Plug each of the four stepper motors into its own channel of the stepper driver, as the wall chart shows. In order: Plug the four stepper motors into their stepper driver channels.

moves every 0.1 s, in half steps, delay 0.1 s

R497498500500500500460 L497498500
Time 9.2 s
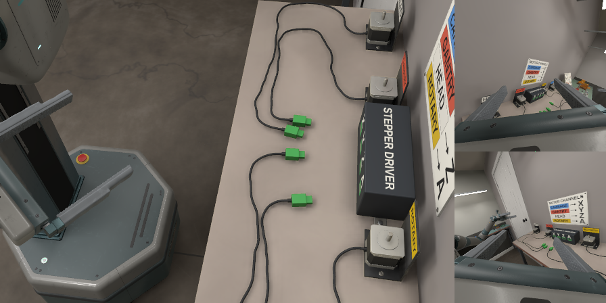C554 R453639359570508571562542434128e368709320 L541636513552507415425457450128e447682605

R510508505497502503460
R529524509492506507460
R560546517485512513460
R586568523478518517473
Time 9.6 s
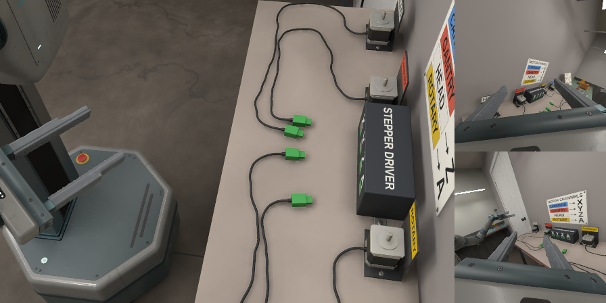C554 R457642360571512569559542431048e368708319 L541636513552507415425457450128e447682605

R606580528473522521500
R614588531470524523500
R617590531470524523500
R617592528470524523500
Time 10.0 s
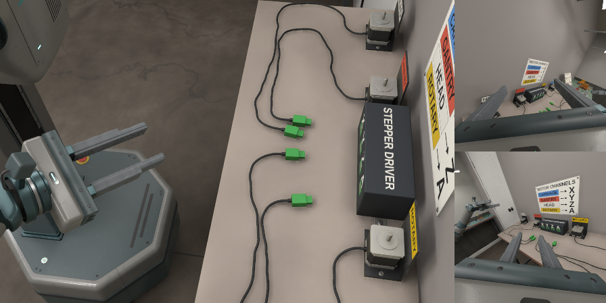C554 R475655365576530557546537419044e370699312 L541636513552507415425457450128e447682605

R611588528471522522500
R603582524473522521500
R595576521474520519500e587416457
R587572518476520518500e609456482
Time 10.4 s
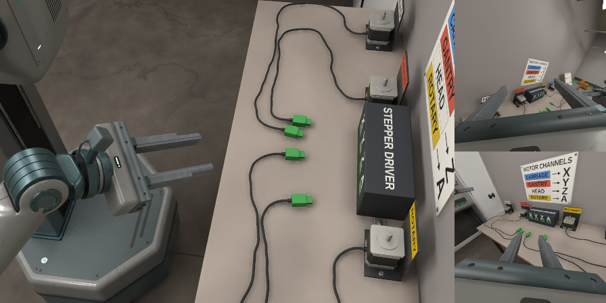C554 R492669369577547543532530410044e380684303 L541636513552507415425457450128e446682605

R581568514478520517500e629512515
R583568516478520517500e643542537
R594576520476520518500
R602584523473520521500e660538560
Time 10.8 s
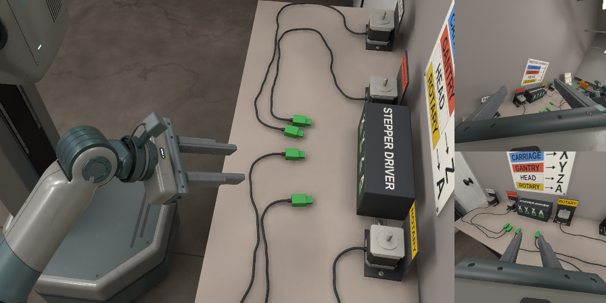C554 R505680371576559529520521404044e400687307 L541636513552507415425457450128e446682605

R603592524471522522500e658534570
R599594523471522522500
R588592519473520521500
R571582515476518518500
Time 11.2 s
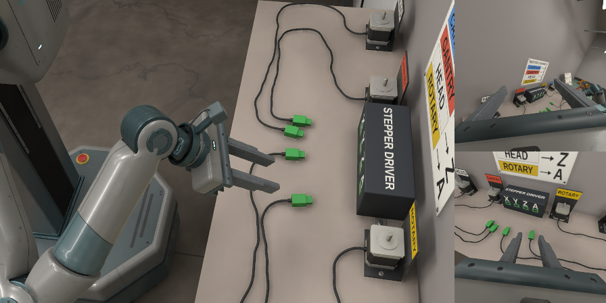C554 R522695375570571511508508401044e422693317 L541636513552507415425457450128e446682605

R549564508482514513500
R528546505487510509500
R514526501
hold
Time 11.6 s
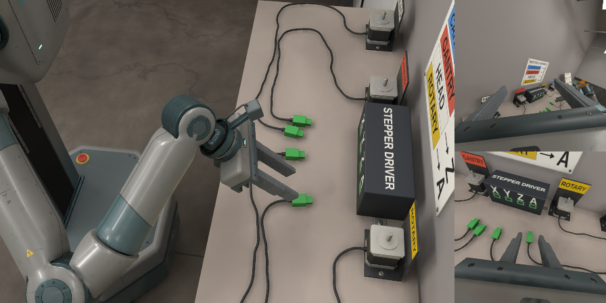C554 R528704376566575501501500400044e431695324 L541636513552507415425457450128e446682605

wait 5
R496498498
hold
R496496498
hold
hold
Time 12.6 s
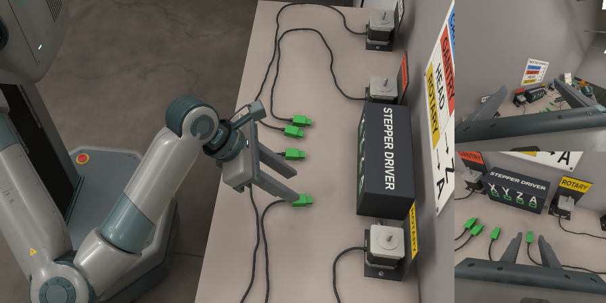C554 R528705376565576500501499400044e431696324 L541636513552507415425457450128e446682605

hold
R506524498
R514548498
R519564497
R519560497
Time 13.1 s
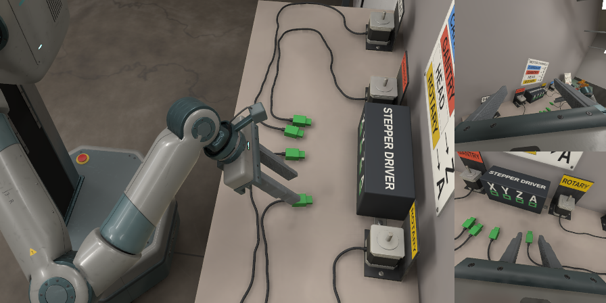C554 R530709376565576500501499400044e430698325 L541636513552507415425457450128e446682605

R514544498
R508528501
R504514499
L497498500
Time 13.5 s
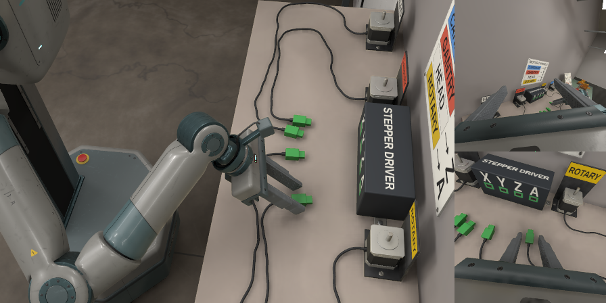C554 R532716376565576500501499400044e429700326 L541636513552507415425457450128e446682605

R500502500
R498500501501500502460
R497500500501500502460
R497498500500500500474
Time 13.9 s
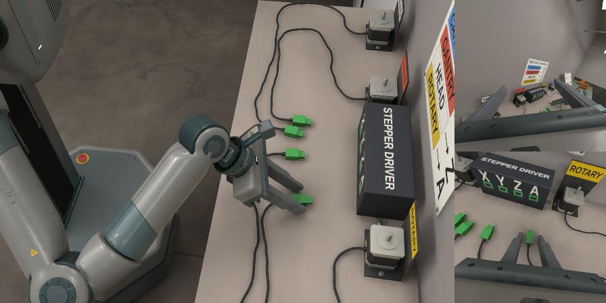C554 R533717376565576500501500400021e429700326 L541636513552507415425457450128e446682605

hold
hold
hold
R507480502502502499500
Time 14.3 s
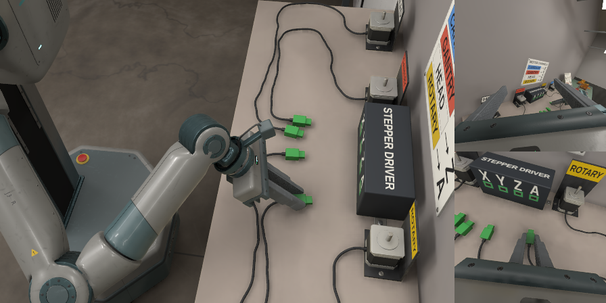C554 R532717376565576500501499400021e429700326 L541636513552507415425457450128e446682605

R520462504502508499500
R548448509502516499500
R576448514500524497500
R590462515499526498500
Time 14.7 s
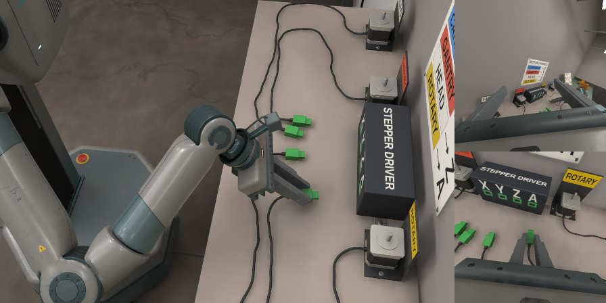C554 R538711377566575497494500400021e437699331 L541636513552507415425457450128e446682605

R590474515499524498500
R570486508499518498500
R549492505500510497500
R527498501
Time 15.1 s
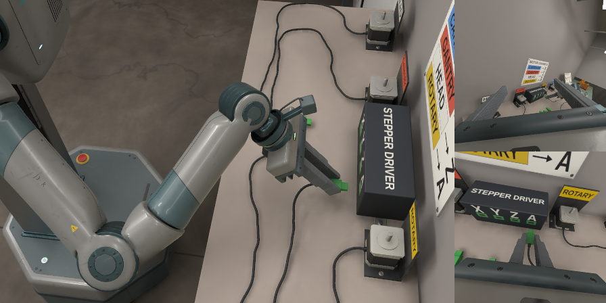C554 R551708379565575489483500401021e448697340 L541636513552507415425456450128e446682605

hold
hold
hold
hold
R504498499
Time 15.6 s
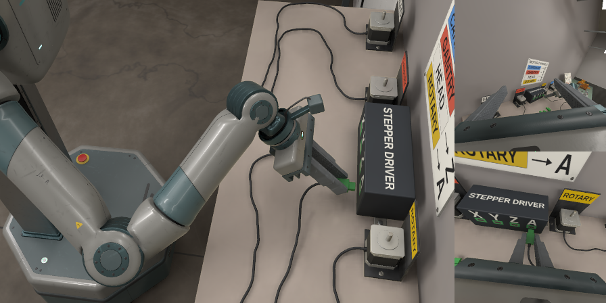C554 R553708379565575489483500401021e449697340 L541636513552507415425457450128e446682605

R510498496
R515496495
R517498496
R519498494
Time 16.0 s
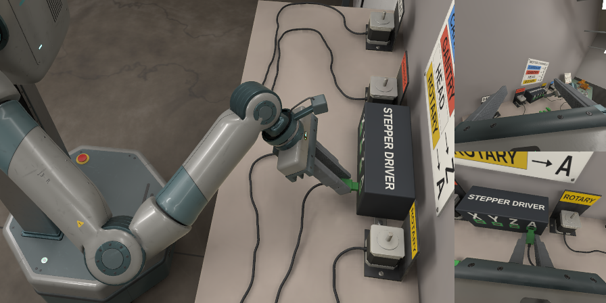C554 R555708378565575489483500401021e450696341 L541636513552507415425457450128e446682605

R522498494
R526498493
R530498492
R526498493
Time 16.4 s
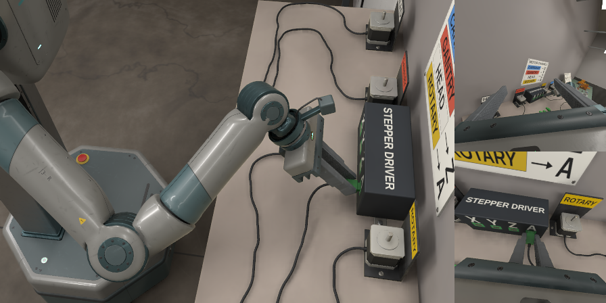C554 R557708378564576489483500401021e452695342 L540636513552507415425457450128e446682605

hold
hold
hold
hold
R505498496499500496500
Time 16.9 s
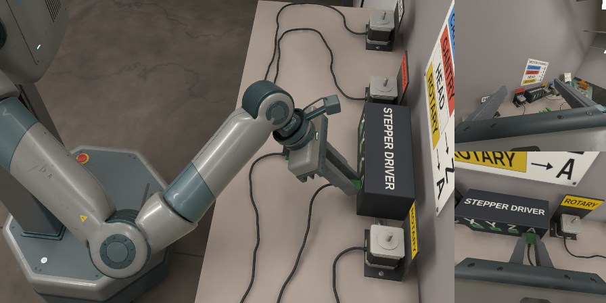C554 R558708378564576489483500401021e452695343 L540636513552507415425457450128e447682605

R496498498500500497500
R494498500
R494498500
hold
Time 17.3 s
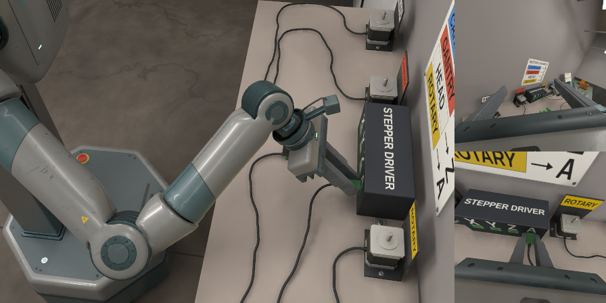C554 R558708378564576489483500401021e452695342 L541636513552507415425456450128e446682605

hold
R497498500500500500515
hold
hold
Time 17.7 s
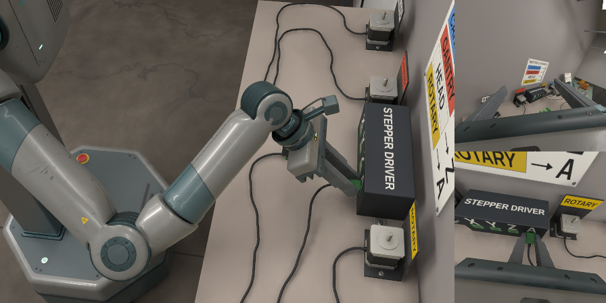C554 R558708378565576489483500401036e452695342 L541636513552507415425457450128e446682605

R496498498
R496494498
R486476502
R472454508500498500500
R448432526500496500500e508458472
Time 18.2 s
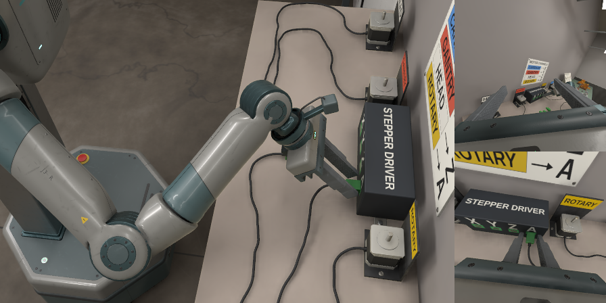C554 R557706378564576489483500401036e452694342 L541636513552507415425457450128e446682605

R426420543500494500508e509430452
R405432564500494500500e508416445
R394456579501492502500e507426457
R388488591501492502500e508436467
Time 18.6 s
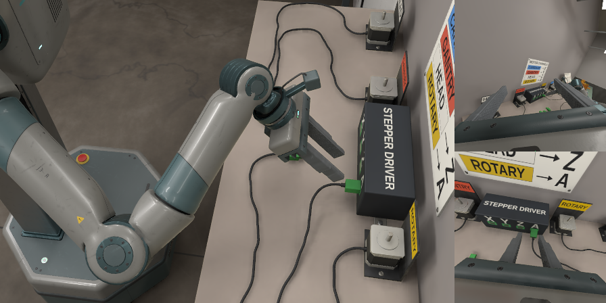C554 R546695385565575490486500401044e453683334 L541636513552507415425457450128e446682605

R392514596501492502500e511458485
R409540587500492503500e508492503
R429556574500492503500e503518516
R457556551
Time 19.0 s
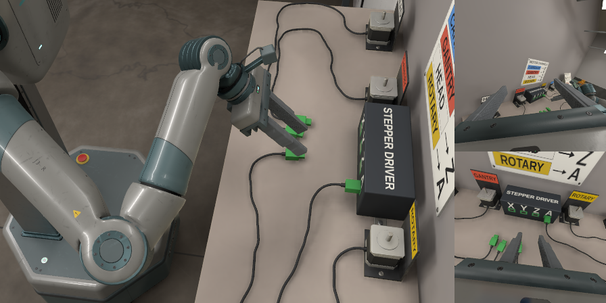C554 R531697399566575493490499401044e454680333 L541636513552507415425457450128e446682605

R476548531501496502500
R491530513
R495516504501498502500
hold
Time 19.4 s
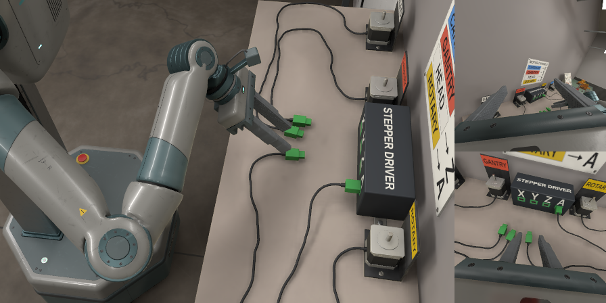C554 R527705405565576494492500400044e453683335 L541636513552507415425456450128e446682605

hold
hold
R507524499
R516548497
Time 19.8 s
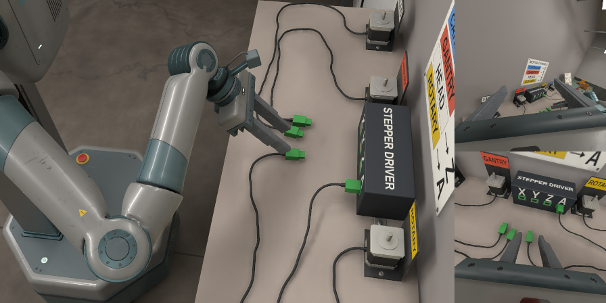C554 R527705405565576495492500400044e453684335 L541636513552507415425457450128e446681605

R520562496500498500500
R520558496
R513544497
R509530498
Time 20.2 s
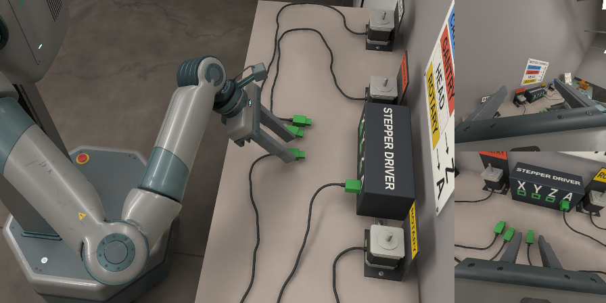C554 R531715404565576495493500400044e451688335 L541636513552507415425456450128e446681605

hold
hold
hold
R499500498500500500460
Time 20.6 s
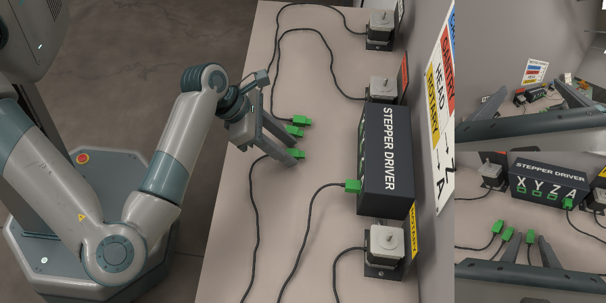C554 R531717404565576495493500400044e450689335 L541636513552507415425457450128e446681605

R499498498500500500460
R499498498500500500460
R497498500502500499478
hold
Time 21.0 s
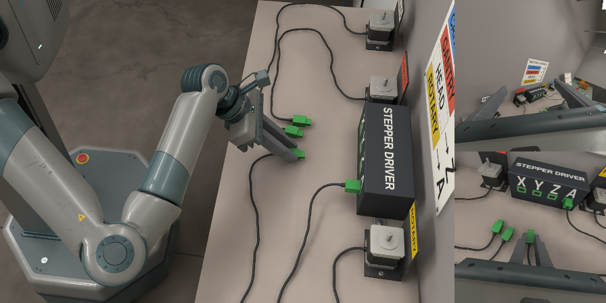C554 R531717404565576495493500400021e450689335 L541636513552507415425457450128e446681605

hold
R499498498500500500500
hold
hold
hold
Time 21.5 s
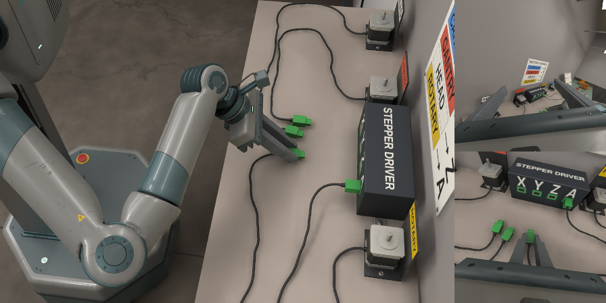C554 R532717404565576495493500400021e450689335 L541636513552507415425457450128e446681605

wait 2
R507482502500502500500
R519466510
R547454520500506500500
R570454532500508497500
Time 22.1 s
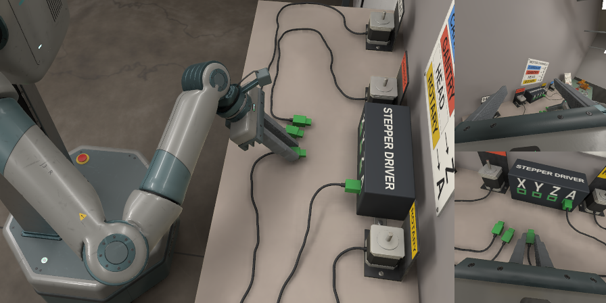C554 R533714405565576495492500400021e453687337 L541636513552507415425457450128e446681605

R591462541500512497500
R599472544500512497500
R596480541500510497500
R585488535500508497500
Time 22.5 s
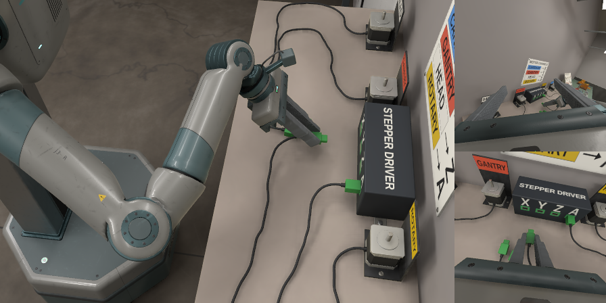C554 R547709411565576491486500401021e464684349 L541636513552507415425456450128e446681605

R566492522
R547498512
hold
hold
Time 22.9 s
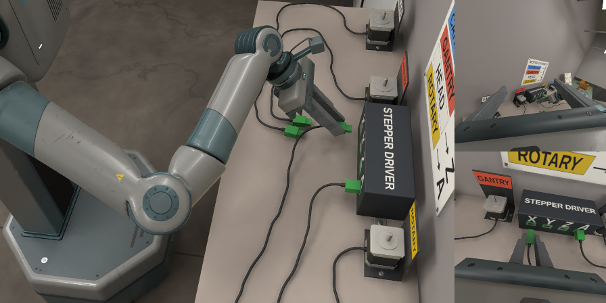C554 R558708415565575489484500401021e468682355 L541636513552507415425457450128e446681605

hold
hold
R499498498
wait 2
R504498499
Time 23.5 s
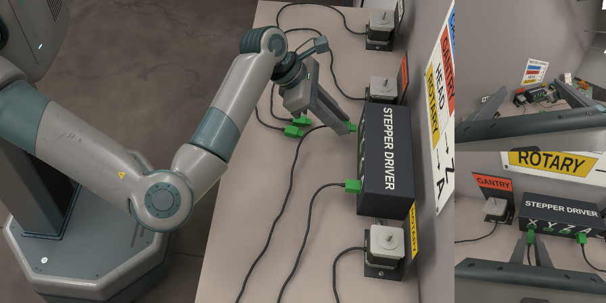C554 R559708415565575489484500401021e468682356 L541636513552507415425457450128e446681605

R510498496
R515496495
R516498494
R519498494
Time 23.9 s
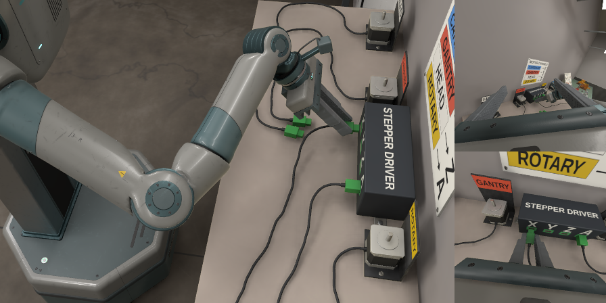C554 R561708415565575489484500401021e469682356 L541636513552507415425456450128e446681605

R522498494
R526498493
R532498494
R529498494
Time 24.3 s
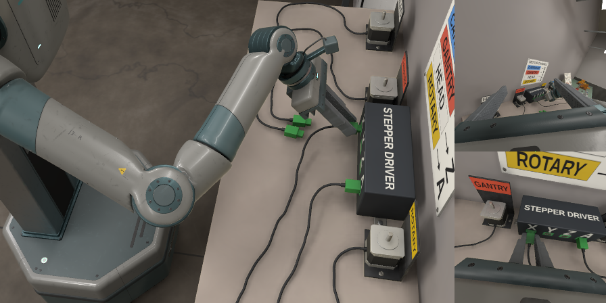C554 R563708414564576489484500401021e470681357 L540636513552507415425457450128e446681605

hold
hold
hold
hold
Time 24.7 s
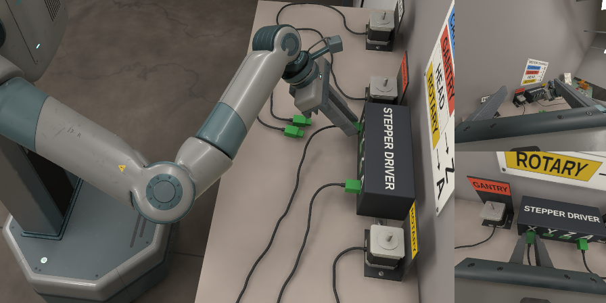C554 R564708414563577489483500401021e470680358 L540636513552507415425457450128e446682605

hold
R524500495501500492500
R527500495499500490500
R527500495
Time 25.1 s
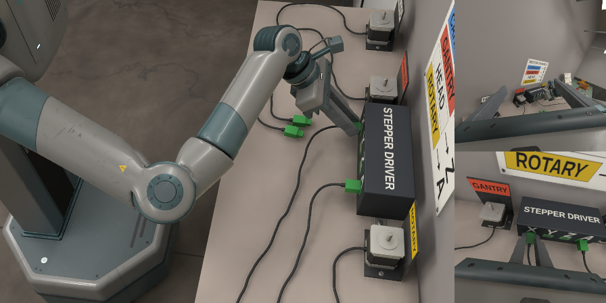C554 R564708414564576489483500401021e471680358 L540636513552507415425457450128e447682605

hold
hold
hold
R510498496500500494500
R499498498500500497500
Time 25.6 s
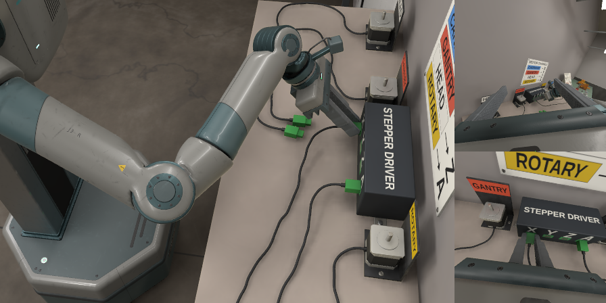C554 R564708414564576489483499401021e471680358 L540636513552507415425457450128e447682605

R494498500
hold
hold
R497498500502500499500
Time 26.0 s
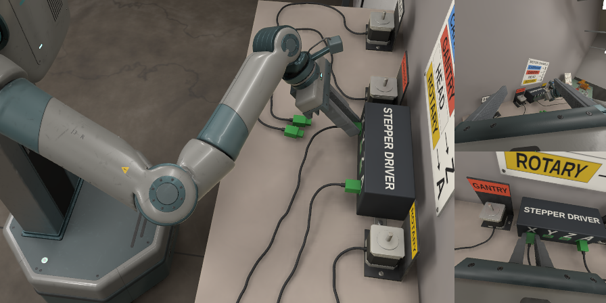C554 R564708414564576489484499401021e470681358 L541636513552507415425456450128e446682605

hold
hold
R496498501502500499515
hold
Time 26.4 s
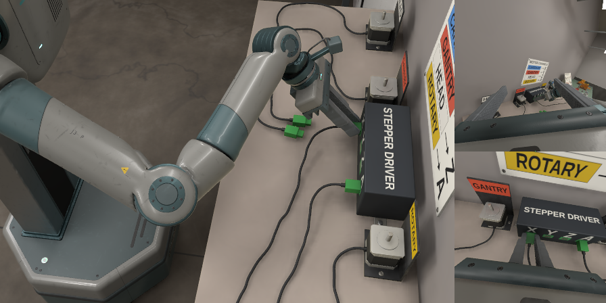C554 R564708414564576489484500401030e470681357 L541636513552507415425457450128e446681605

hold
R497498497
R497496497
R487484500
R472470508500502500500e507482496
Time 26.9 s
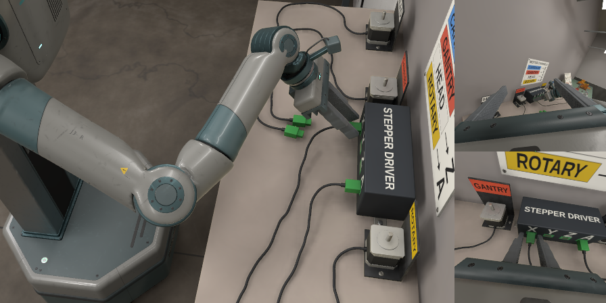C554 R564708415565576489484500401036e470681357 L541636513552507415425457450128e446681605

R447462522e511464488
R425464533500502500492e514450485
R408476543500504500500e514444483
R403488547e516444491
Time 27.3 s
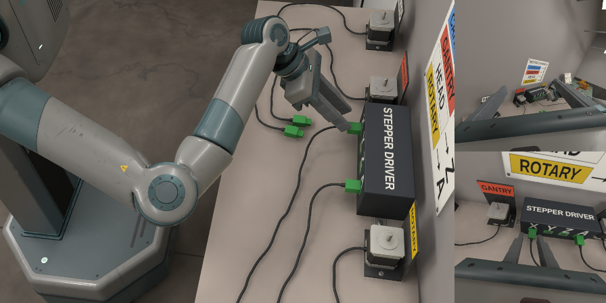C554 R554702419565575489482500402028e471675355 L541636513552507415425457450128e446681605

R407502546500504500500e516450497
R421512540e515458503
R441518530e512468505
R460518518e510478505
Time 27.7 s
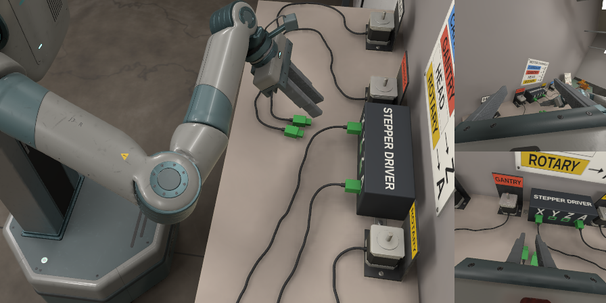C554 R543703425565575487481500402028e474668354 L541636513552507415425457450128e446682605

R478512508e505490506
Re504494505
R494502500
hold
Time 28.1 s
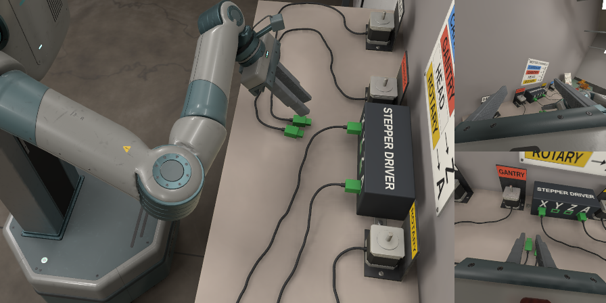C554 R539705427565575487480500402028e474666354 L541636513552507415425457450128e446682605

hold
hold
R506524498
R515546495
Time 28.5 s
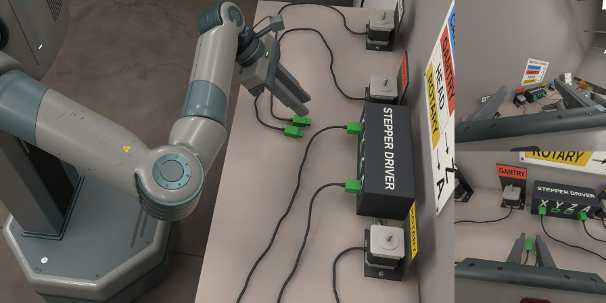C554 R539706427565575487481500402028e474667354 L541636513552507415425457450128e446682605

R517560496
R517552496
R508538501500500500500
R500524506
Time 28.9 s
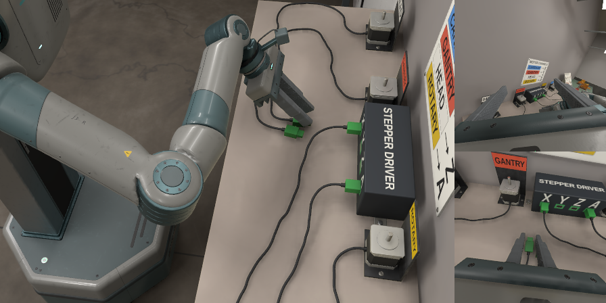C554 R542714427565575487480500402028e473671355 L541636513552507415425456450128e446682605

R485512507
R475506508
R470502508e501502504
R471502506
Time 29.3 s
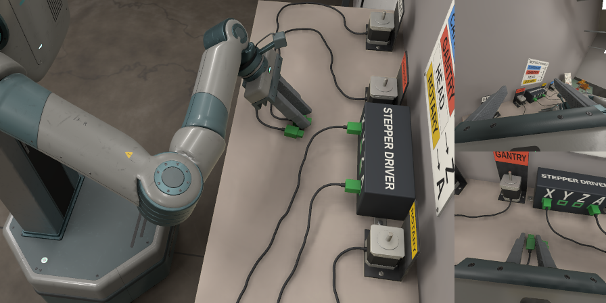C554 R540716428565575487480500402028e473673355 L541636513552507415425457450128e446682605

R478500506
hold
hold
R496498498500500500472
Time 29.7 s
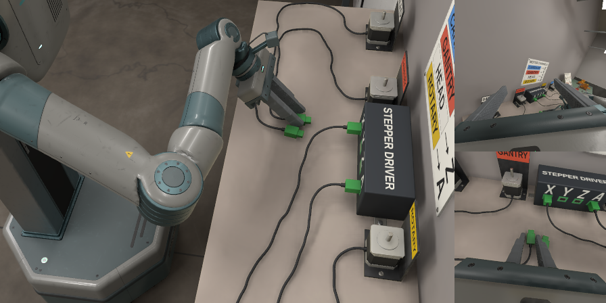C554 R537717429565575487481500402028e473673356 L541636513552507415425457450128e446682605

hold
hold
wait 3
R497476497
R500452494
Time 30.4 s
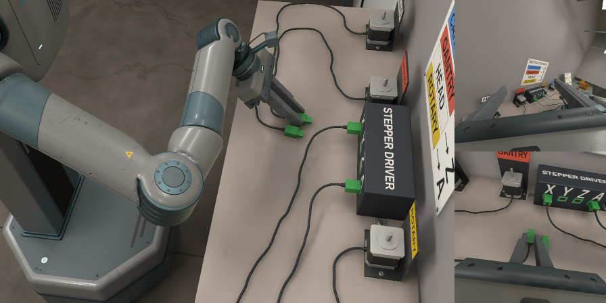C554 R537717429565575487481500402021e473673356 L541636513552507415425457450128e446682605

R504420486
R510398475
R520390456499498498500
R530398437
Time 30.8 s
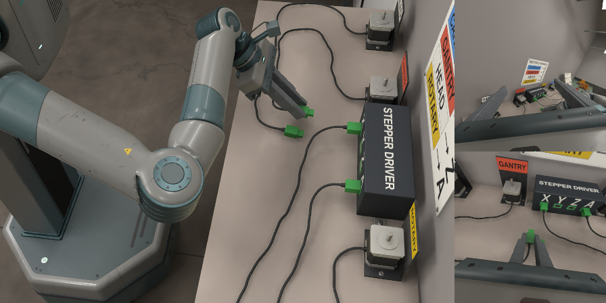C554 R538705427565575487481500402021e474665353 L541636513552507415425456450128e446682605

R543426418
R554458406500498497500e469466434
R562502404
R564536413500498497500
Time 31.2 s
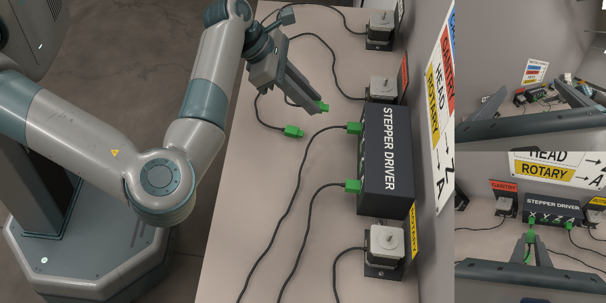C554 R545694415565575488482500402021e470659344 L541636513552507415425457450128e446682605

R557562432500498497500
R546570452
R532560473
R518546484
